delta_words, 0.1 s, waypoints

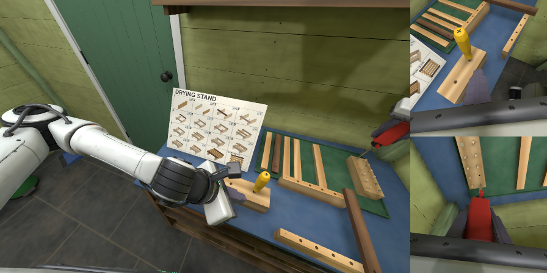R 693 374 373, 24 93 27, -74 0 67, 42. L 106 417 158, 61 77 16, 26 0 -97, 0. Base. Head 5 45. Camera 1354, 0 71 71, 100 0 0

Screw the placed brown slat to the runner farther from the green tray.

R up 15 tipaway 0 close 10 L right 0 tipaway 0 open 1 B500500500 E501497
